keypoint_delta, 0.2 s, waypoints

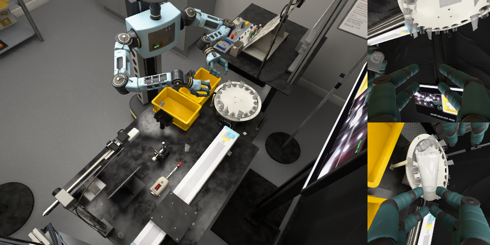R 194 1094 893, 79 60 10, 61 -77 -17, 17, tips 18 -15 130, 19 18 131, -19 9 128, -19 -7 128. L 280 1045 1000, 48 25 -84, 88 -12 46, 33, tips 19 25 131, 19 -24 131, -19 -25 131, -19 25 131. Base. Camera 2110, 5 85 53, 100 -5 0

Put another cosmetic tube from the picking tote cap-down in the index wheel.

R501500499511486499493508503t500505498i500490496m500499499r500500499 L490505499508474501505502502i500500500m500500499r500500500 B500500500
